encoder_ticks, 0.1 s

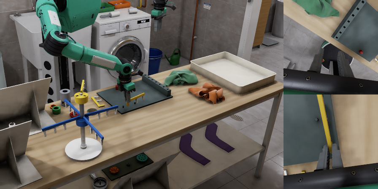R joints 74 42 -105 92 -103 58 -12, 594 -221 69, 6 12 -99, 91 -42 1, 7. L joints 91 44 -84 110 92 -95 65, 547 188 358, 0 0 -100, -1 -100 0, 31. Torso joints 765. Base. Camera 1459 -1650 1017, -42 77 -48, 87 50 4
2890,2531,859,3096,877,2706,1915,7,3081,2552,1089,3295,3099,963,2786,31,765,0,0,2048

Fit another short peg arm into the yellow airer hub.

2912,2544,869,3120,890,2732,1918,0,3081,2552,1089,3295,3099,963,2786,31,765,0,0,2048
